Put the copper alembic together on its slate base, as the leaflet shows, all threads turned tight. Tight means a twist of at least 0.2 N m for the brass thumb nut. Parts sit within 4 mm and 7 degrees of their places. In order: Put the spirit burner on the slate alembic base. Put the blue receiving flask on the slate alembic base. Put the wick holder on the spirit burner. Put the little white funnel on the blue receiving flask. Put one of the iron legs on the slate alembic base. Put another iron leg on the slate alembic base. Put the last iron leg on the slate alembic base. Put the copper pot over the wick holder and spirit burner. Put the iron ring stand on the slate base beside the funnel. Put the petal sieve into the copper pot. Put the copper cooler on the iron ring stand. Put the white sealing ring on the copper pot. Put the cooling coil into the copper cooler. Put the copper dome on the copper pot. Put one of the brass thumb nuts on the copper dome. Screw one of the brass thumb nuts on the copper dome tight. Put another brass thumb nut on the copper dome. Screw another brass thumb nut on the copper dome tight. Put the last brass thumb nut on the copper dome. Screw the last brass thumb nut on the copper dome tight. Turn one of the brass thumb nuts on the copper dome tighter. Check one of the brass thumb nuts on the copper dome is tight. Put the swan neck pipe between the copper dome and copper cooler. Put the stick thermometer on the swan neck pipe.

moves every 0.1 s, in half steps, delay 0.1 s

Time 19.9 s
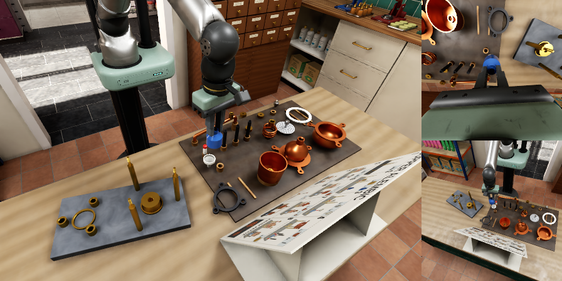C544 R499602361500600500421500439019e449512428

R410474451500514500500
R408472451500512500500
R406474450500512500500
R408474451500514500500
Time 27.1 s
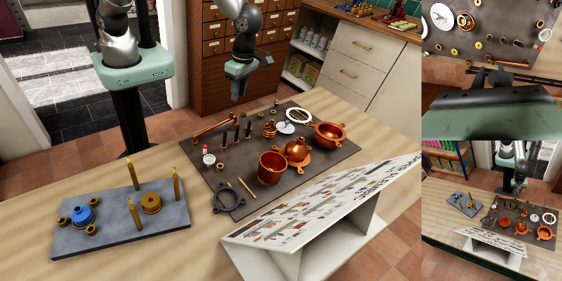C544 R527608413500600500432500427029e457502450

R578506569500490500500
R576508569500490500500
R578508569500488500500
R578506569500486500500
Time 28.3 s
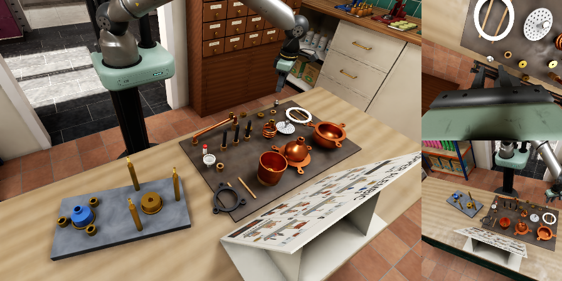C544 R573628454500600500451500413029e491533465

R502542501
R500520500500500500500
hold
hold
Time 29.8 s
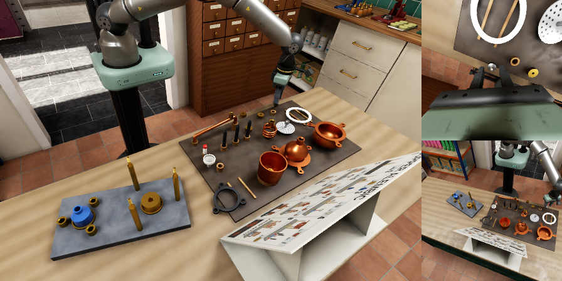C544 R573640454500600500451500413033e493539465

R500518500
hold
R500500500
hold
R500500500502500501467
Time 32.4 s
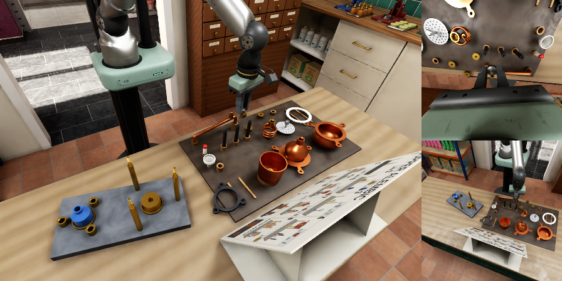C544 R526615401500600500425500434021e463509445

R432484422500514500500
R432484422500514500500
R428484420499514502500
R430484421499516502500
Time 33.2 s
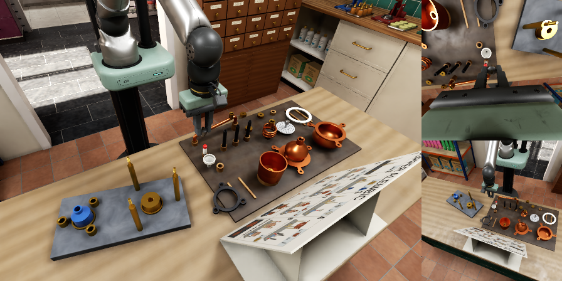C544 R493607364500600500411500454021e446509430

R430486421500514500500
R432486422500516500500
R432488422497514501500
R430502421497514501500
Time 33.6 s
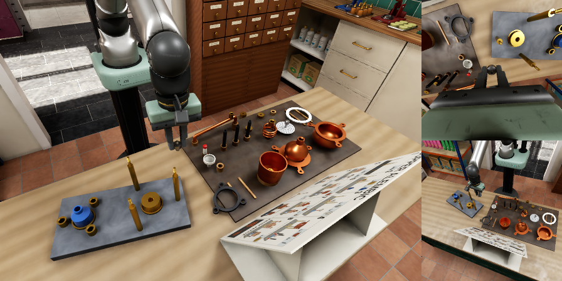C544 R477604346500600500407500464021e441513422

R432522426500514500500
R447550438500512500500
R462576455500508500500
R478590474
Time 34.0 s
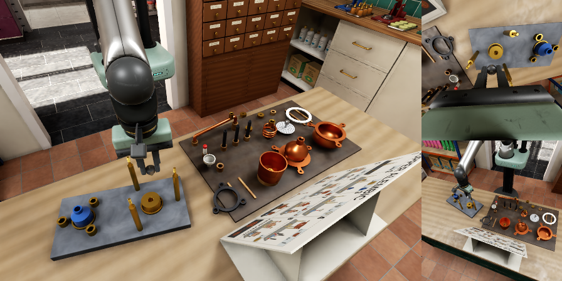C544 R465615332500600501404500472021e437524411

R489590489498502499500
R498568499
R500544500
R500522500
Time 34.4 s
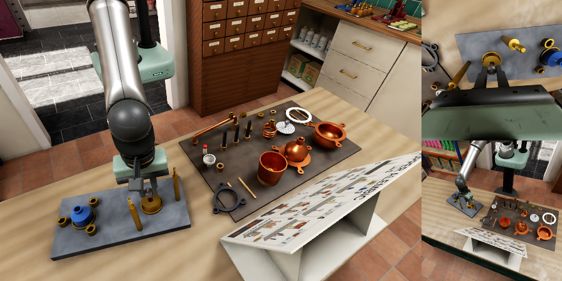C544 R464630331500600500404500473021e438531407

hold
hold
hold
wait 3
R499508504
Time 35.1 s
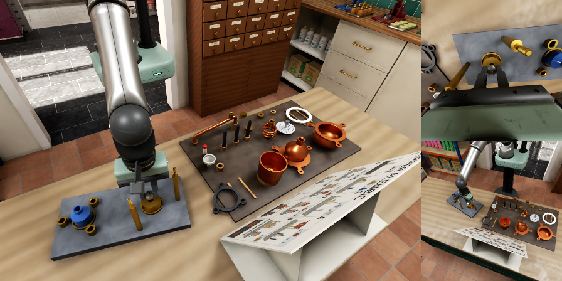C544 R464631331500600500404500473021e438532407

R498516506
R499518502
R500516500
R500514500
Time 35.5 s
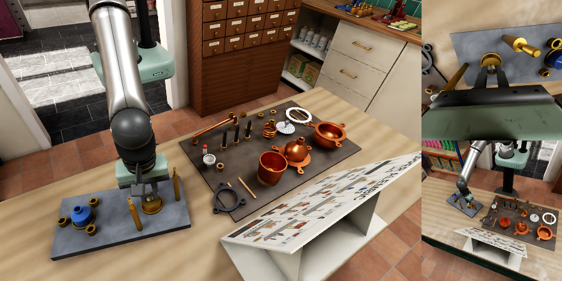C544 R464634331500600500404500473021e438533407

R500512500
R500508500
hold
hold
R500504500500500500510
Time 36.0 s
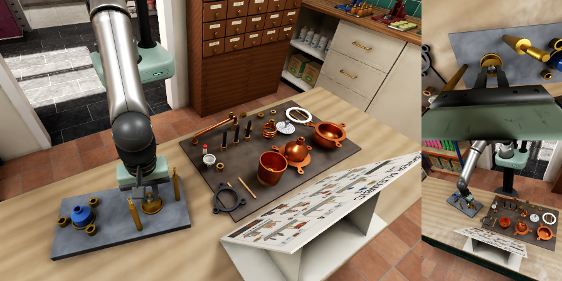C544 R464636331500600500404500473021e438534406

hold
hold
hold
R500490500
R500472500
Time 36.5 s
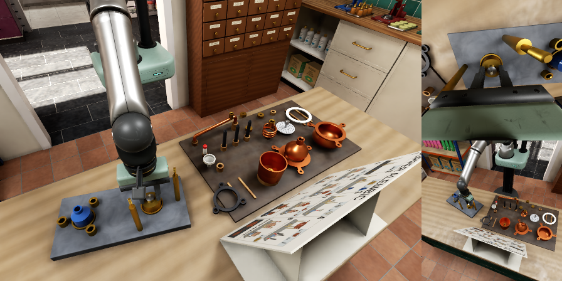C544 R464636331500600500404500473031e438533407

R500448500
R500426500
R502408501
R502402501
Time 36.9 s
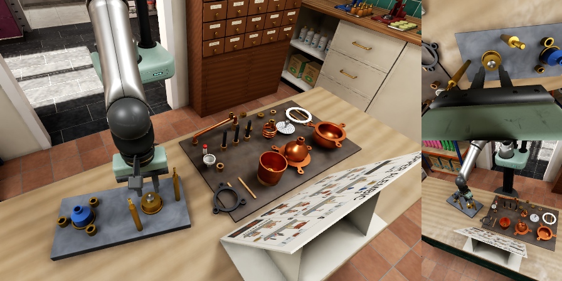C544 R464623331500600500404500473031e437526410

R511406511500498500500
R526416526502494501500
R545446544502492501500
R559494558500490500500
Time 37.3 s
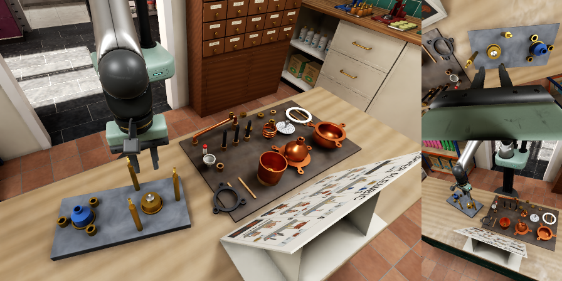C544 R468603335500600500405500470031e438517417

R563530564500488500500
R562546561500488500500
R561554558500488500500
R563556559500488500500
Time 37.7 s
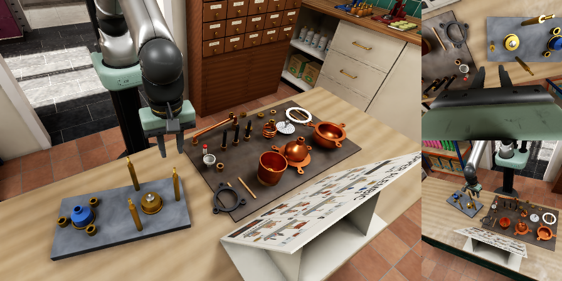C544 R482610349500600500408500462031e444514423

R562556561502488501500
R558556560502488501500
R556556554500488500500
R551556550500490500500
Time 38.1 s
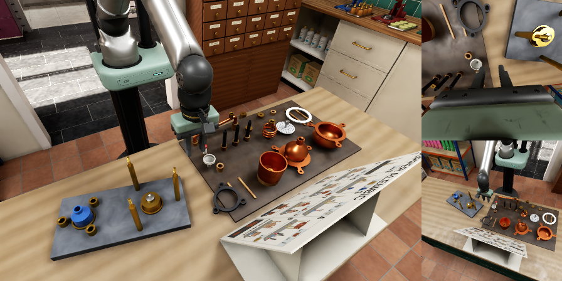C544 R495622362500600500412500453031e452517425

R537550536500492500500
R517542517
R505526504
hold
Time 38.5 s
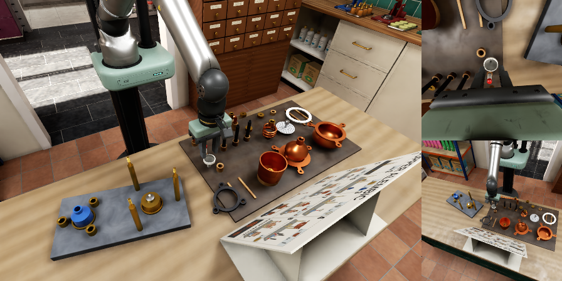C544 R502633369499600500414500449031e456521425

hold
R500500500
hold
R500500500500500500518
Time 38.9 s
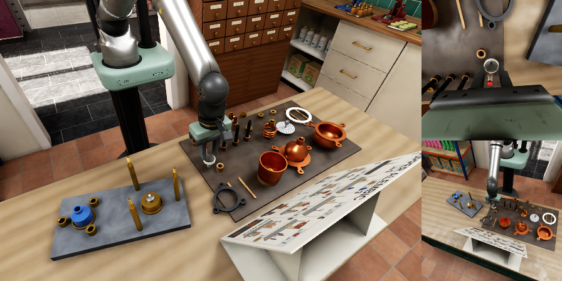C544 R502633369500600500414500449031e456521425

hold
hold
hold
hold
hold
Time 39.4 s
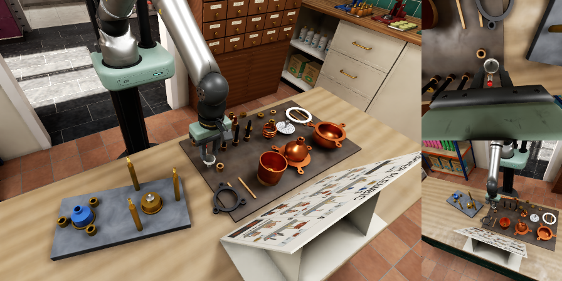C544 R502633369500600500414500449049e456521425

hold
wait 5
R500514500
R500528500
R502530501
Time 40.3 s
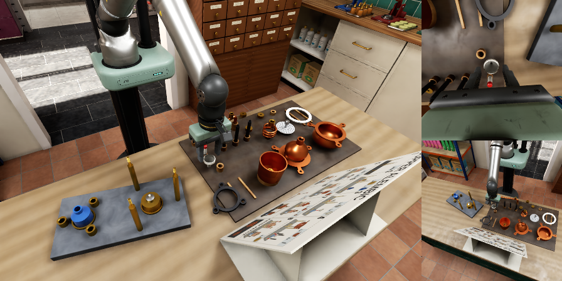C544 R502636369500600500414500449049e457522424

R502524501499500497500
R500514500
R498504499500500500500
hold
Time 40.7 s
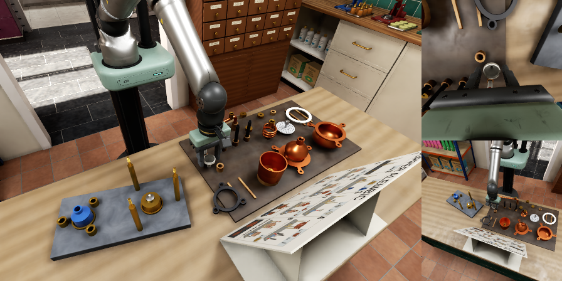C544 R502640369500600500414500449049e457524423

hold
R500500500500500500460
R500500500500500500460
R500500500500500500460
R500500500500500500490
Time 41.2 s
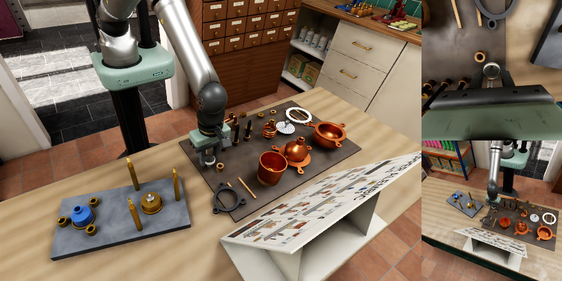C544 R502640369500600500414500449037e457524423

R500496500500500500490
R500480500500500500490
R500458500
R498430499
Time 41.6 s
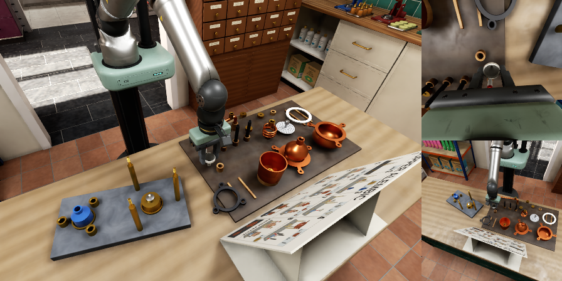C544 R502635369500600500414500449037e456521425

R494410498
R481402488500502500500
R465406480500504500500
R446420468502506501500
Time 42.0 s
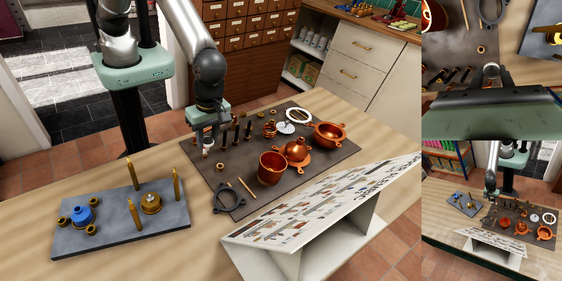C544 R498614366501600499413500450037e450511429

R433436458502506501500
R421456449500506500500
R414470447500508500500
R412480446500510500500
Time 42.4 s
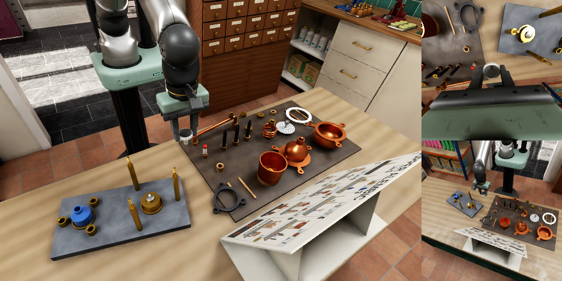C544 R481603356501600500411501455037e440507428

R411482443500508500500
R411480443499508502500
R410482445499510502500
R412482446500508500500
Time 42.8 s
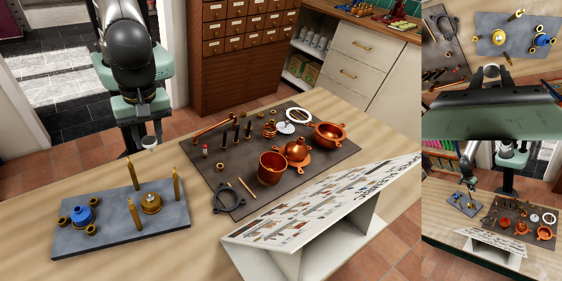C544 R461599343500600500408500462037e432508423

R411482443500508500500
R411482443500510500500
R412484446500508500500
R412498446500508500500
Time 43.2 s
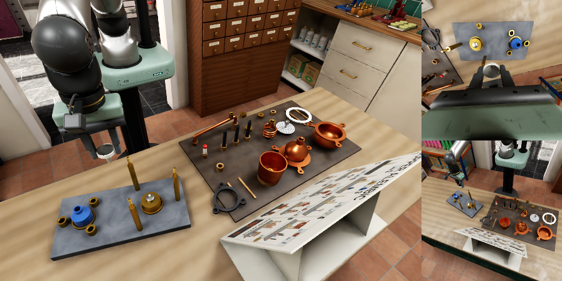C544 R440595331500600500405500468037e424512416

R415518447500508500500
R430548455500506500500
R447574466497506501500
R471588480
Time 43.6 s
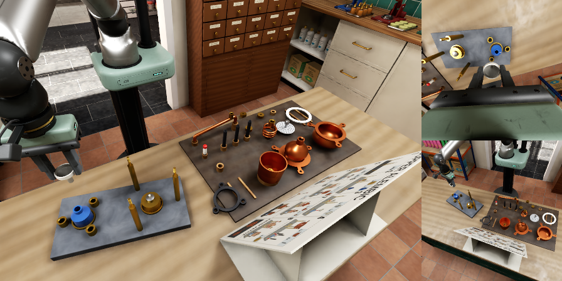C544 R425605321500600500404500473037e418522408

R488590493
R496570499500500500500
R500544500
R502520501
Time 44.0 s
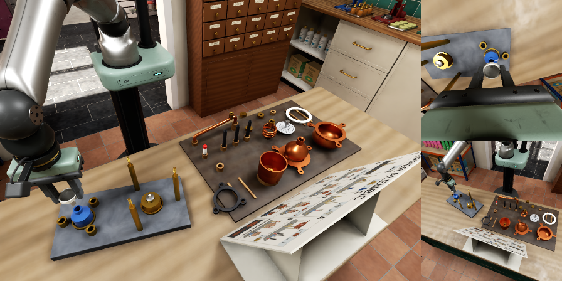C544 R423620320500600500404500473037e417528404

R502506501
hold
hold
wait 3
R501512498
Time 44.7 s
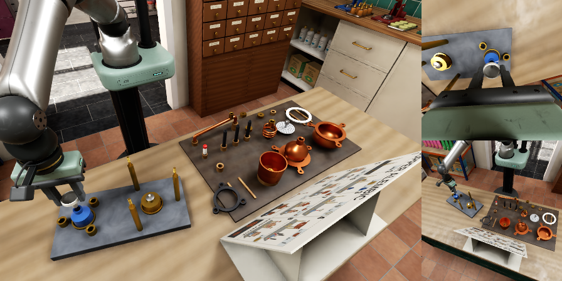C544 R423621320500600500404500473037e417529404

R501524498
R500526500
R500520500
R500516500
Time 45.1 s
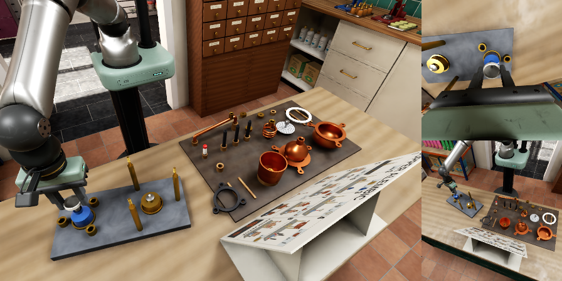C544 R423626320500600500404500473037e417531403

R500516500
hold
hold
R500504500500500500510
